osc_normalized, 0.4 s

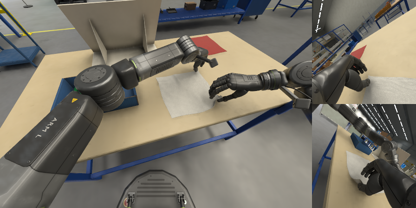R 485 -254 33, 9 39 -91, 21 89 40, 26, tips 15 26 125, 21 67 126, 4 67 125, -12 67 122, -27 69 109. L 695 -229 31, 25 -22 -94, -69 64 -34, 24, tips 15 -27 124, 21 -66 125, 4 -67 126, -12 -68 122, -28 -69 109. Base. Head 0 39. Camera 215 -3 373, 57 0 -82, 0 -100 0

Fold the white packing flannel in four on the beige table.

[0.025, -0.024, 0.161, -0.090, 0.076, -0.259, 0.42, 0.000, 0.000, 0.000, 0.003, 0.006, -0.001, 0.000, 0.000, 0.000, 0.000, 0.006, 0.000, 0.001, 0.013, 0.000, -0.138, 0.157, 0.219, 0.027, 0.081, 0.231, 0.42, 0.001, 0.012, 0.000, 0.000, -0.013, 0.000, -0.001, -0.008, -0.001, 0.000, -0.007, 0.000, 0.003, -0.018, -0.002, 0.000, 0.000, 0.000, 0.000, 0.000]
